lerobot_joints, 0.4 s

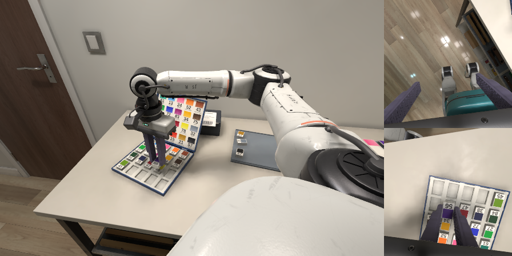R joints 89 65 -87 104 -89 93 -61, 444 -339 69, -1 0 -100, 98 17 -1, 25. L joints 138 32 -91 111 -43 98 -98, 288 100 318, 0 0 -100, 0 -100 0, 128. Torso joints 290. Base. Head -55 35. Camera 121 -72 477, 47 -67 -57, -82 -57 0
{"right_j1.pos": 89.4, "right_j2.pos": 64.6, "right_j3.pos": -87.0, "right_j4.pos": 103.7, "right_j5.pos": -89.3, "right_j6.pos": 92.9, "right_j7.pos": -60.9, "right_grip.pos": 20, "left_j1.pos": 138.4, "left_j2.pos": 32.3, "left_j3.pos": -90.8, "left_j4.pos": 110.5, "left_j5.pos": -42.6, "left_j6.pos": 98.3, "left_j7.pos": -98.4, "left_grip.pos": 100, "t1.pos": 290.4, "forward.pos": 0.0, "left.pos": 0.0, "turn_left.pos": 0.0, "pan.pos": -55.0, "tilt.pos": 35.0}

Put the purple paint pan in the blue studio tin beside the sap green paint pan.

{"right_j1.pos": 88.6, "right_j2.pos": 48.7, "right_j3.pos": -88.4, "right_j4.pos": 86.5, "right_j5.pos": -91.1, "right_j6.pos": 90.5, "right_j7.pos": -59.9, "right_grip.pos": 16, "left_j1.pos": 138.4, "left_j2.pos": 32.3, "left_j3.pos": -90.8, "left_j4.pos": 110.7, "left_j5.pos": -42.6, "left_j6.pos": 98.1, "left_j7.pos": -98.3, "left_grip.pos": 100, "t1.pos": 291.5, "forward.pos": 0.0, "left.pos": 0.0, "turn_left.pos": 0.0, "pan.pos": -54.9, "tilt.pos": 35.0}
